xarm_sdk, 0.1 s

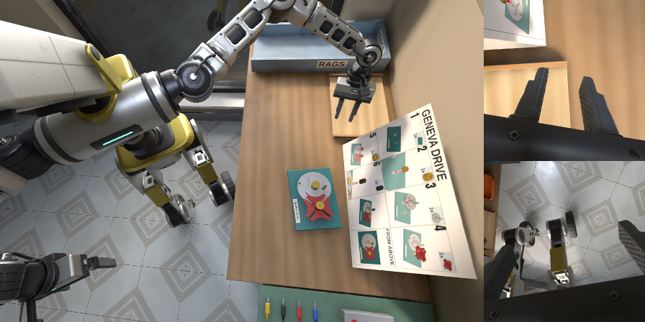R 344 -211 235, 0 0 -100, 0 -100 0, 110. L 206 641 117, 30 -25 -92, -72 -70 -4, 35. Base. Camera 497 197 824, -39 8 -92, 42 90 -10
right.set_servo_cartesian([343.6, -211.1, 234.9, -179.9, 0.0, 0.0])
right.set_gripper_position(850)
left.set_servo_cartesian([205.7, 640.9, 116.8, -177.4, -22.8, -46.9])
left.set_gripper_position(268)
base.move(0.0, 0.0, 0.0)

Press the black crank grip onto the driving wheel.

right.set_servo_cartesian([343.8, -211.1, 234.9, -180.0, 0.0, 0.0])
left.set_servo_cartesian([217.9, 684.6, 117.0, -178.1, -25.9, -27.3])
